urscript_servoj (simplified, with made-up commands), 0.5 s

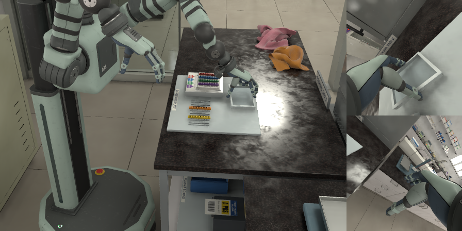R joints 163 -5 -70 85 -77 -37 12, 426 -395 347, 0 0 -100, 100 0 0, 81, tips 13 -10 103, 18 89 104, 3 90 105, -11 90 102. L joints 123 10 48 90 59 7 6, 598 116 39, 4 1 -100, -95 -32 -4, 81, tips 13 11 103, 20 -85 106, 5 -86 106, -8 -34 52. Torso joints 592. Base. Camera 781 -1226 797, -27 80 -54, 95 31 -1
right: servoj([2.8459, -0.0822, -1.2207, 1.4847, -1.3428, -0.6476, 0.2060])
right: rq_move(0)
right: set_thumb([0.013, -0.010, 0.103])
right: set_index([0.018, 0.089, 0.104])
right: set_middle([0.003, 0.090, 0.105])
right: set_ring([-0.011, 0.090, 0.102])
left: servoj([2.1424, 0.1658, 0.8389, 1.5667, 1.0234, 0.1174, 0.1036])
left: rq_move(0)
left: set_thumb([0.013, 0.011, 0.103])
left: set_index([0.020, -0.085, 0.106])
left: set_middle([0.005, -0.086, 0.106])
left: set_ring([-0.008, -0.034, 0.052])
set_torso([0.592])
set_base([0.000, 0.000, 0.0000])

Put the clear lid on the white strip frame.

right: servoj([2.8456, -0.0811, -1.2197, 1.4824, -1.3428, -0.6483, 0.2075])
left: servoj([2.3638, 0.4451, 0.8780, 2.0594, 1.0720, 0.2540, 0.2013])
left: rq_move(13)
left: set_thumb([0.012, 0.005, 0.105])
left: set_index([0.020, -0.083, 0.106])
left: set_middle([0.005, -0.085, 0.106])
left: set_ring([-0.009, -0.035, 0.051])
set_base([0.000, 0.000, -0.0001])
